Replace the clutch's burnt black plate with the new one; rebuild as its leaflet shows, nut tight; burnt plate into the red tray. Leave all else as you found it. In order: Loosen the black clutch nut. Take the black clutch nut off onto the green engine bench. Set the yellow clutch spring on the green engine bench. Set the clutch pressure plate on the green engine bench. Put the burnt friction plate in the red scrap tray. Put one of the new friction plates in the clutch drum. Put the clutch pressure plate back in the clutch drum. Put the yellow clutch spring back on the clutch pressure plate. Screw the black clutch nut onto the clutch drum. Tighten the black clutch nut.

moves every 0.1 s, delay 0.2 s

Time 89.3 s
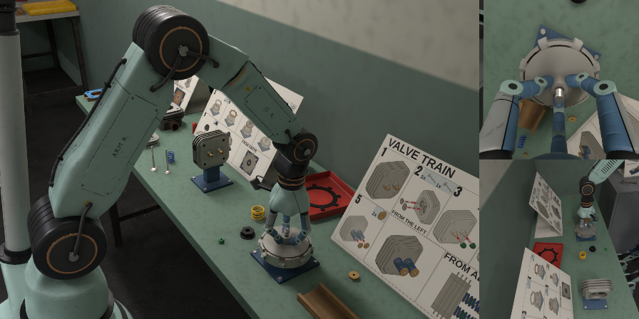C529 R531669465498600499588502547020t500483645i516509645m485508645e476546436

hold
Rt500514493i481490489m518490490
R500499500t500505498i493496497m507496497
Rt500499500i501500500m499500500
Rt500497500i503501500m497501500
Rt500495500i504502500m496502500
Rt500486500i511507500m488507500
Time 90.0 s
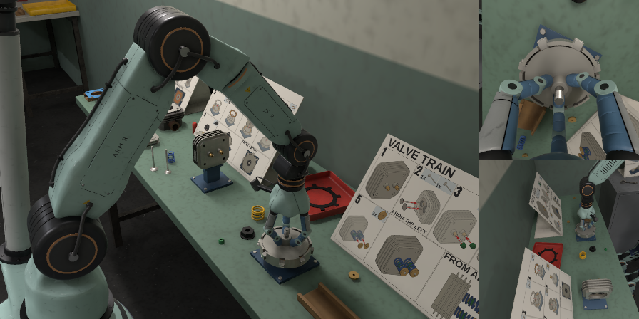C529 R531669465498600499588502547024t500480646i518510646m483509646e477546436

Rt500495501i504503501m495503501
R500492500499499500500t500490501i509506501m491506501
R500482501500497500500
R497472507500495500500t500494500i505503500
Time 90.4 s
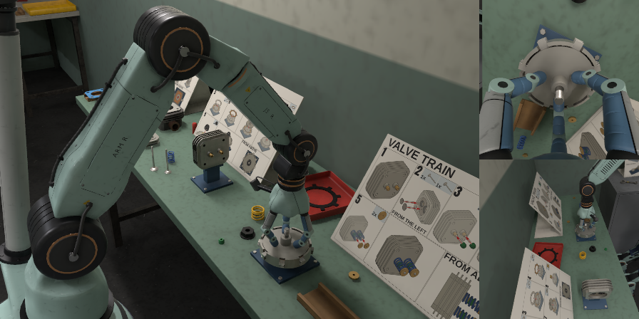C529 R531668465498600499588502547042t500471647i525514647m475514647e476545436

R493467516500493500500
R489476530500492500500m499501500
R485491542500492500500
R483499549500492500500
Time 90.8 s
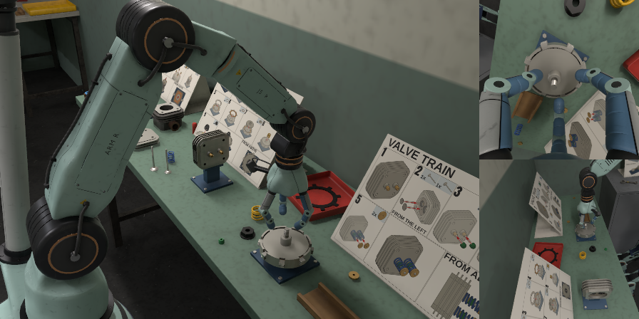C529 R528656472499600499583501556053t500465647i530517647m470517647e469541435

R483500549500492500500
R483503548501492500500
R483508547501492500500
R486519538501492500500
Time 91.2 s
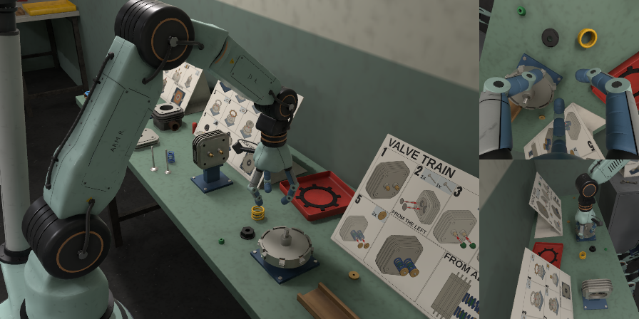C529 R520656494500600498576501565054t500465647i530517647m470517647e469544444

R491531527501491500500
R495531515501493500500
R499524505501496500500
R500513500
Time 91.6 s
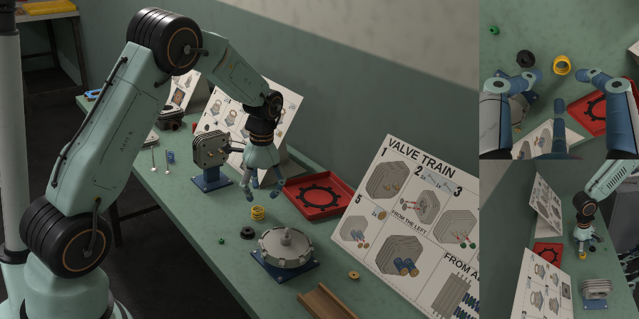C529 R516667506500600498567501574054t500465647i530517647m470517647e472551453

R500505499
hold
R500500500
Rt500502500i499499500m501499500
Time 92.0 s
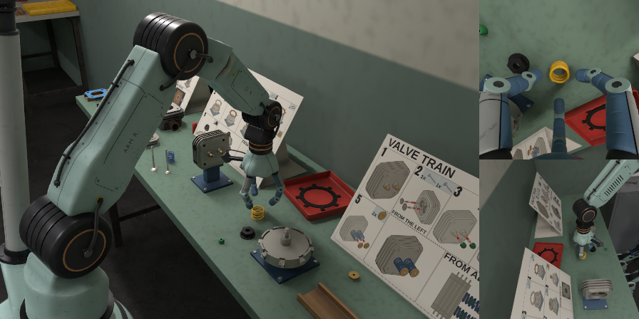C529 R515671506500600499566501575054t500465647i530517647m470517647e473552455

R499505500t500504499i495497499m505497498
R499512500t500502500i499499500m501499500
R500516501
R500518501
R500516500
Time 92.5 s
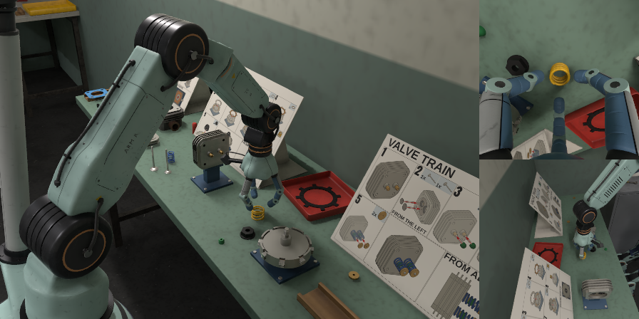C529 R515674506500600499566501575048t500468646i528516646m472516646e474554456

R500513500t500503500i497498500m504498500
R500508500t500506500i495497500m505497500
R500504500t500505499i493496498m507496498
Rt500505500i496498500m505497500
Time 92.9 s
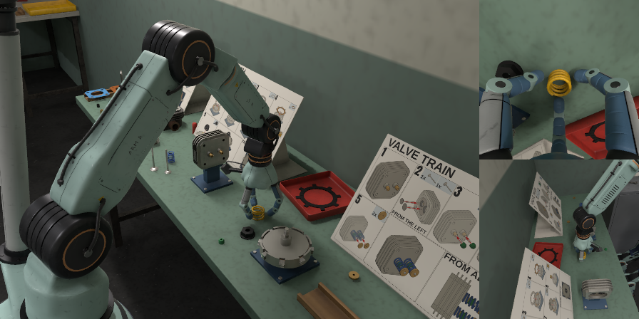C529 R515681507500600499566501575047t500469647i527516647m473516647e476557458

Rt500504500i496498500m504498500
Rt500504501m503498501
Rt500504500i496498500m503498500
Rt500504498i495497498m506497497
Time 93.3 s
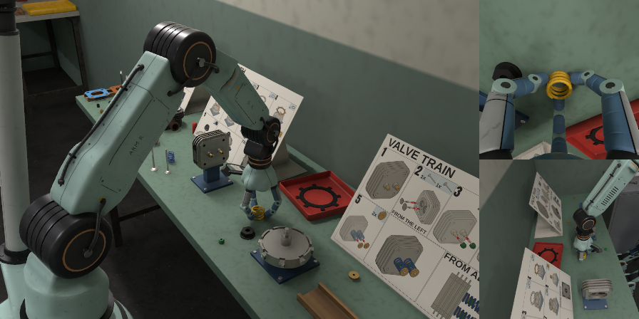C529 R515681507500600499566501575035t500475646i522513646m478512647e476557458

Rt500509495i488493494m513493493
R500500500t500514493i482489490m519489489
R500496500i482490491m518490491
R500491500
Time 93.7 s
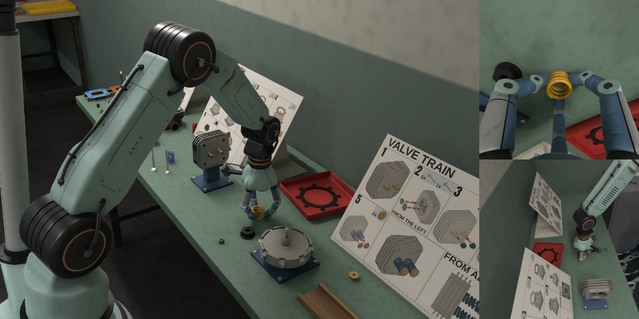C529 R515681507500600499566501575030t500477646i520511646m480511646e476557458

R500485500
R500481500
R500482500
R500485500
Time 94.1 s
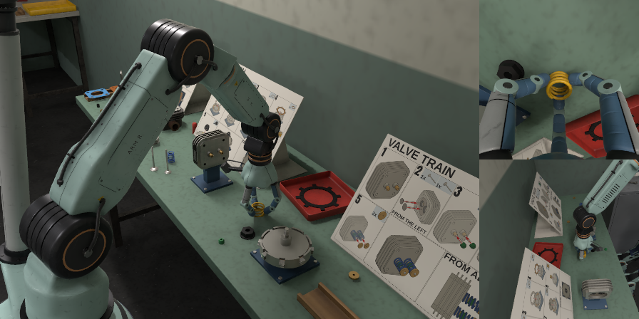C529 R515676507500600499566501575030t500477646i520512646m480511646e474554456

R500491500
hold
hold
R500490500500498500500
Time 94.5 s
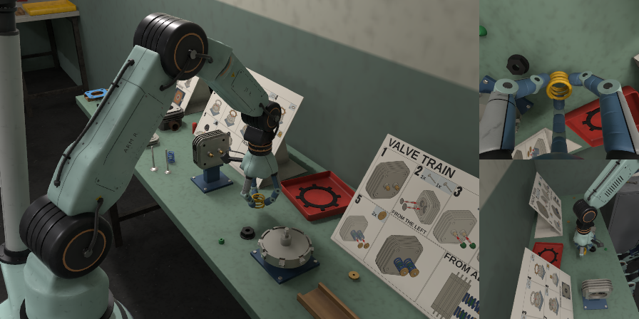C529 R515671507500600499566501575030t500477646i520512646m480511646e473553455

R500478499500495500500
R500465496500492500500
R503459490500490500500
R509466475500488500500
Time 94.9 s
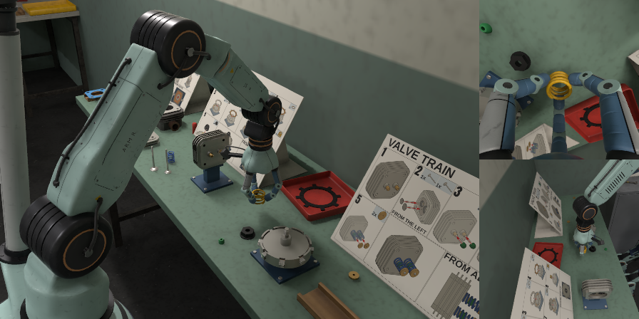C529 R515665506500600499562501578030t500477646i520512646m480511646e470549451

R514479460499487500500
R517491453499488501500
R518497451499489501500
R518500451499490500500
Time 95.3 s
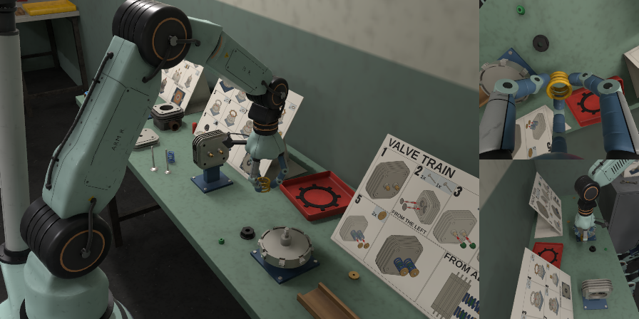C529 R520652493500600500547500588030t500477646i520512646m480511646e467542441

R517502452500490499500
R515509457500489499500
R513517465499489500500
R507523481499492500500
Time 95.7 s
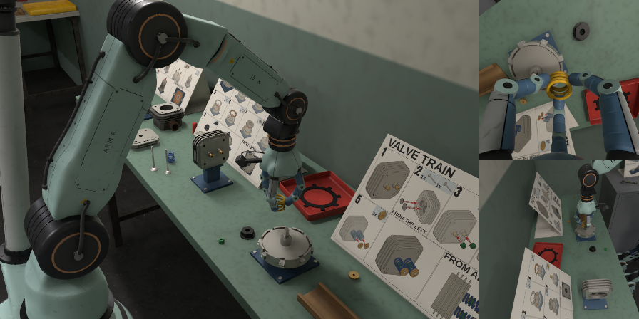C529 R528653472500600500532500595030t500477646i520512646m480511646e468540433

R503524495499495499500
R500521500499497499500
R500515500
R500513500500500500500
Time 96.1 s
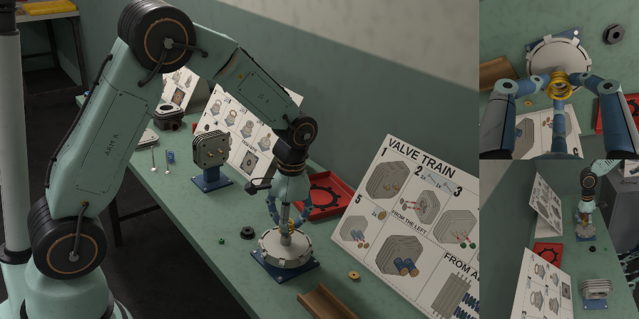C529 R531662465500600499521501598030t500477646i520512646m480511646e473543434

R500511500t500510496i487492494m513493494
R500506500t500503499i495497498m505497498
Rt500499500i501501500m499500500
Rt500497500i503502500m497502500
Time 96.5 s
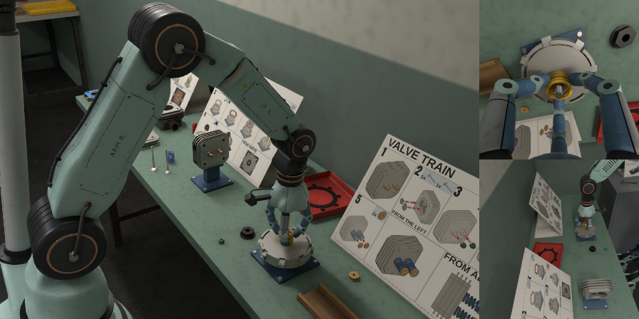C529 R530668465500600499521501598030t500477646i520512646m480511646e475545436

Rt500495500i504502500m496503500
Rt500491500i508504500m492505500
hold
hold
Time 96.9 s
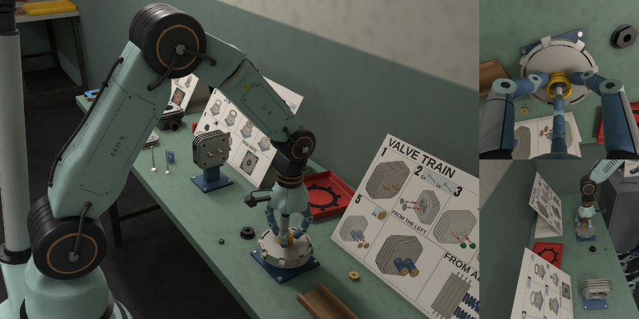C529 R531668465500600499521501598039t500472646i524514646m477513646e475545436

R500495500500496500500t500500501i501501500m499501500
R500489500500492500500
R499483500500488500500
R499479501500485500500
